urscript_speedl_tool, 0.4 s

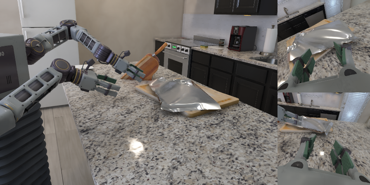R -108 307 942, 85 39 36, 32 18 -93, 57. L 10 324 1203, 84 54 9, 11 0 -99, 70. Camera 476, 0 33 94, 100 -1 0

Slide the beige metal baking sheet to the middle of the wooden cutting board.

speedl(in_tool([0.000, 0.000, 0.000, 0.00, 0.00, 0.00]), a=5) # right
rq_move(126) # right
speedl(in_tool([0.013, -0.003, -0.053, 0.00, 0.00, 0.00]), a=5) # left
rq_move(95) # left
